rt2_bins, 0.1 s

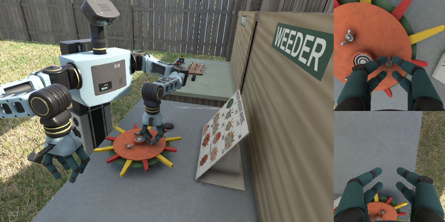R 434 -408 198, 2 -1 -100, -92 -39 -1, 30, tips 19 -23 131, 19 23 131, -19 23 131, -19 -23 131. L 424 -40 110, 0 0 -100, 86 50 0, 9, tips 19 13 131, 19 -13 131, -19 -13 131, -19 13 131. Base. Camera 898 -578 619, -53 71 -46, 79 61 3

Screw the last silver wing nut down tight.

0 128 128 128 128 128 128 188 128 128 128 128 128 128 128 128 128 128 128 128 127 127 128 128 128 128 253 128 126 128 128 130 128 128 130 128 128 126 128 128 128 128
